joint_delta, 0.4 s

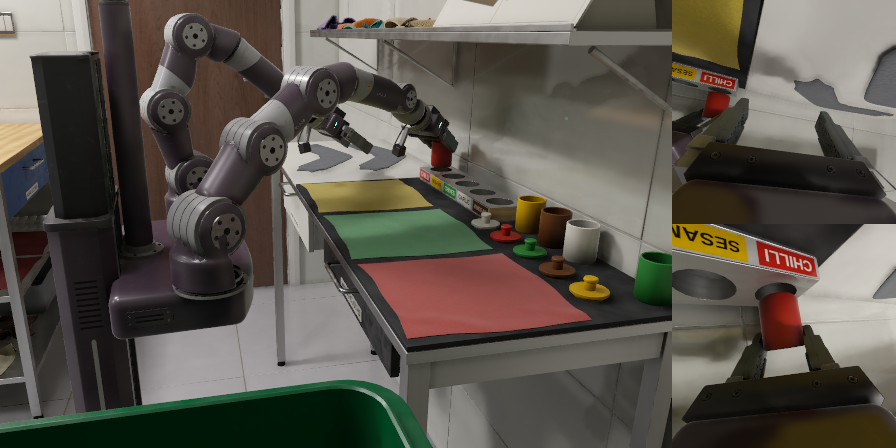R joints -30 42 4 58 0 20 0, 668 161 946, 71 41 -57, -50 87 0, 51. L joints 13 -18 29 117 -12 -3 12, 483 282 934, 80 17 -58, -21 98 0, 94. Torso joints 479. Base. Camera 1 -1149 1208, 27 91 -31, 96 -29 0

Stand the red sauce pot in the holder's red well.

R501496510513504481496494
